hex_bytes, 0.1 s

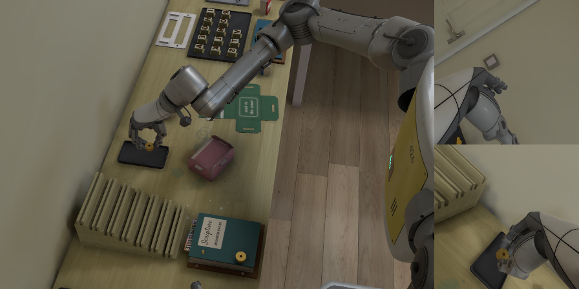R -170 1115 957, 0 100 0, -100 0 -2, 15, tips 16 34 134, 25 67 135, 7 64 135, -11 43 66. L -66 805 352, -67 -12 73, 74 2 68, 104, tips 9 10 133, 25 -112 135, 6 -113 135, -11 -113 131. Base. Camera 1176, 1 76 65, 100 -1 0

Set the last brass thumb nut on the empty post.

8C07EF73F800800800FE87FF8178008008008008027E77F780080D7F2800800800800800800000800800800800800800800800800800800800800800800
